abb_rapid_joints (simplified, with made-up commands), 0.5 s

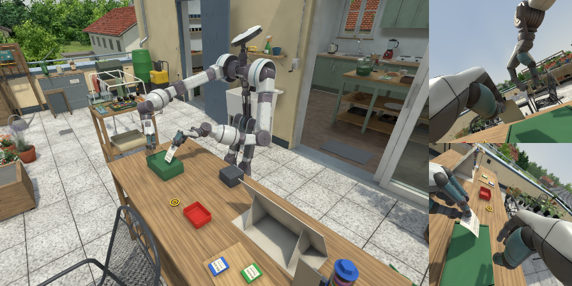R joints 82 15 -73 51 89 -58 -32, 891 16 205, 1 0 -100, 50 86 0, 31, tips 22 32 153, 30 84 154, 6 84 154. L joints 26 20 -30 104 -37 -42 65, 787 116 197, 79 -3 -61, -61 -12 -78, 0, tips 21 -49 153, 25 -66 154, 9 -55 81. Torso joints 569. Base. Camera 1426 1260 934, -57 -66 -49, -75 66 -2
T_ROB_R: MoveAbsJ [81.9,15.5,-72.8,50.6,89.2,-58.1,-32.2], v10, fine, tool0;
T_ROB_R: g_MoveTo 31.0;
T_ROB_R: Set_thumb [21.7,32.1,153.4];
T_ROB_R: Set_index [30.1,83.5,154.5];
T_ROB_R: Set_middle [5.8,83.6,154.3];
T_ROB_L: MoveAbsJ [25.6,20.1,-29.8,104.3,-37.0,-42.1,65.2], v10, fine, tool0;
T_ROB_L: g_MoveTo 0.0;
T_ROB_L: Set_thumb [21.5,-49.4,152.6];
T_ROB_L: Set_index [25.0,-65.9,154.3];
T_ROB_L: Set_middle [8.9,-55.1,81.1];
Set_torso [569.3];
Set_base [0.0,0.0,0.0];

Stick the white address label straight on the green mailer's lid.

T_ROB_R: MoveAbsJ [81.8,15.5,-72.9,50.9,89.1,-58.1,-31.9], v10, fine, tool0;
T_ROB_R: g_MoveTo 31.3;
T_ROB_R: Set_thumb [21.8,31.8,153.5];
T_ROB_R: Set_index [30.1,83.2,154.6];
T_ROB_R: Set_middle [5.8,83.1,153.9];
T_ROB_L: MoveAbsJ [32.5,12.4,-34.8,91.5,-46.1,-43.5,73.3], v200, fine, tool0;
T_ROB_L: Set_thumb [22.4,-53.3,151.5];
T_ROB_L: Set_index [25.8,-61.5,152.8];
T_ROB_L: Set_middle [8.9,-55.1,81.3];
Set_base [0.0,-0.1,0.0];
